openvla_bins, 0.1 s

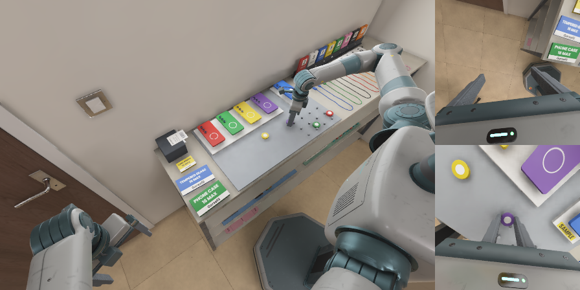R 384 -126 1077, 6 57 82, 36 -78 51, 36. L -243 300 558, 6 57 82, 58 -69 43, 128. Base. Camera 866, -6 -57 -82

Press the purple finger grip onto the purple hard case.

119 117 129 129 137 138 49 128 128 128 128 128 128 255 128 128 128
